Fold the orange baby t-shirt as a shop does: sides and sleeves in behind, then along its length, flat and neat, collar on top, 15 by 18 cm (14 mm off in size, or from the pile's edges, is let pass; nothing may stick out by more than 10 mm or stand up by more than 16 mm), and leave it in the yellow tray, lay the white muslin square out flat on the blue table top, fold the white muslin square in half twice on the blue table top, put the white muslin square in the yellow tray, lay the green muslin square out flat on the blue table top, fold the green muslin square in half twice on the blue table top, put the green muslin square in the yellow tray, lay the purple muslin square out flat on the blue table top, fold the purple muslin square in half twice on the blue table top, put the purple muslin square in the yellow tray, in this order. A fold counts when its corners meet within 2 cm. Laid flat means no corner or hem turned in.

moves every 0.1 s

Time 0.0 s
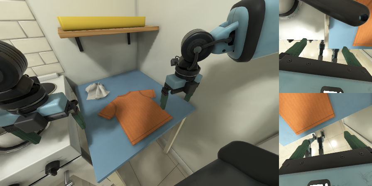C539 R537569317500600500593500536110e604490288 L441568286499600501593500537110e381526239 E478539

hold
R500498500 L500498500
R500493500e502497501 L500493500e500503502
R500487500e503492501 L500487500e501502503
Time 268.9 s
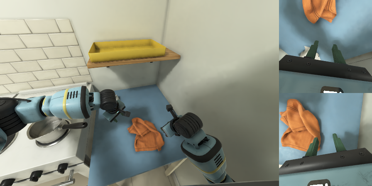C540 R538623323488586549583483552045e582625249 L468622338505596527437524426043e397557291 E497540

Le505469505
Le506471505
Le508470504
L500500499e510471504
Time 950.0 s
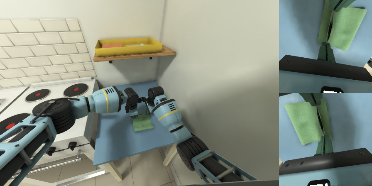C540 R514638357483598509476487596002e554605284 L491638351505600507524506403002e429567299 E497540

R499511507496500499500 L499512507497499499500
R498510506497500499500 L499510506
R499509503497500499500 L499508504498500500500
R500505502 L499505502
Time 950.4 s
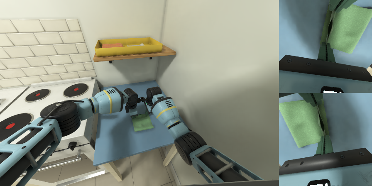C540 R514643359485599503475493597002e551601287 L490643354506600504525502403002e433570299 E497540

hold
R500500500
hold
hold
R500501500 L500501500
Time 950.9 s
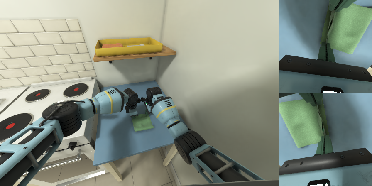C540 R514643360485599503475493597002e551601287 L490643354506600503524502403002e434570299 E497540

R501502499 L501502499
R501503498499500500500 L501504498499500500500
R501504498 L501504498
R501504498 L501504498499500499500
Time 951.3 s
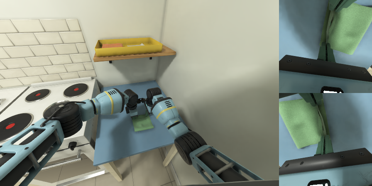C540 R514645359485599502475494597002e551601287 L490645353506600503524501403002e434571299 E497540

R502504498499500500500 L501504498
R501503498 L500504498499500500500
R501503499 L500503499
hold
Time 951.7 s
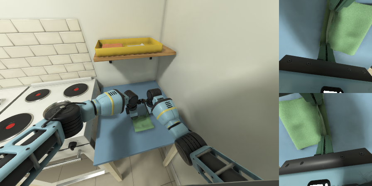C540 R515646358485599502475495597002e552602287 L491646352507600502524500403002e435572298 E497540

L500501500
hold
hold
R500500501500500500506 L500500501500500500510
R499500502500500500513 L499500502500500500513
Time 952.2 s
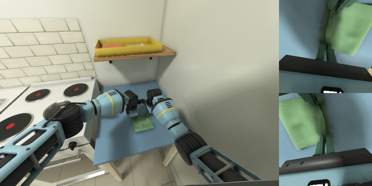C540 R515646359485599502476495597013e552602287 L491646353507600502524500403014e435572298 E497540

R498500503 L499500504
R498500504500500500509 L499500504500500500509
R499500505 L500500504
R499499506500500500505 L499500505500500500506
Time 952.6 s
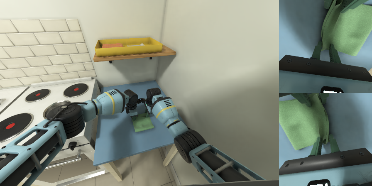C540 R514646361485599502476495597029e551600288 L490646355507600502524500403030e436572298 E497540

R499500505 L499500505
R499500503 L499500504
R499498503 L499498503
R499496502501500500500 L499496503
